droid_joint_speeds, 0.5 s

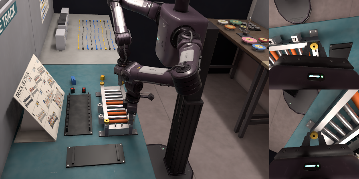R joints 104 22 -129 125 -55 -7 -127, 318 -89 88, 0 0 -100, 73 69 0, 26. L joints 84 72 -109 129 -72 -16 132, 318 271 87, 0 0 -100, 21 98 0, 26. Torso joints 857. Base. Camera 533 1241 898, -19 -82 -53, -98 17 8

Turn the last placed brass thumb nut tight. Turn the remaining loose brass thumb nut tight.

[-0.21, 0.13, 0.22, -0.03, -0.23, -0.09, 2.10, 0.86, 0.10, 0.00, -0.12, 0.01, 0.05, -0.01, -2.21, 0.84, 0.001, 0.000, 0.000, 0.000]
